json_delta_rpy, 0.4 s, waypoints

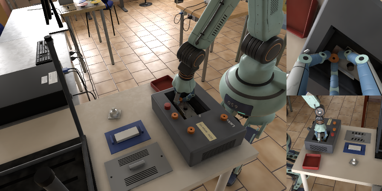R 309 -150 74, -6 -20 -98, 28 94 -21, 19, tips 0 -18 146, 15 9 146, -15 9 146. Base. Camera 825 254 664, -46 -60 -65, -74 67 -9

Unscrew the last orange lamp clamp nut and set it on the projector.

{"arm": {"rotation": {"roll": 0.0, "pitch": -0.1, "yaw": 49.7}, "grip": 0.03, "thumb": {"thumb_x": 0.0, "thumb_y": 10.0, "thumb_z": -5.0}, "index": {"index_x": -12.1, "index_y": -8.9, "index_z": -7.0}, "middle": {"middle_x": 10.8, "middle_y": -6.9, "middle_z": -5.9}}, "base": {"forward": -0.3, "left": -0.2, "turn_left": 0.0}}
